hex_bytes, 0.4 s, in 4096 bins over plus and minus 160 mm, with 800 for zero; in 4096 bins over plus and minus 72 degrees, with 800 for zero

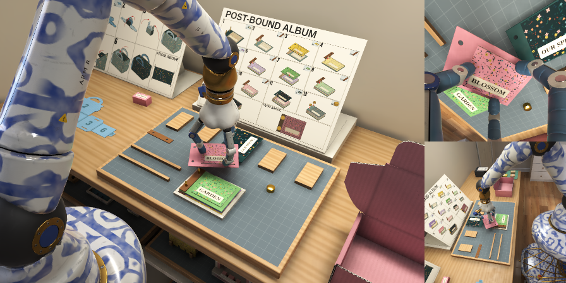R 16 566 666, 0 100 1, 100 0 -8, 64, tips 0 -39 146, 35 18 146, -37 19 146. Base. Camera 658, 0 63 78, 100 0 0

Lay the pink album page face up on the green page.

4C28DB8247F8802A72A67800800800800800800800800800800800800
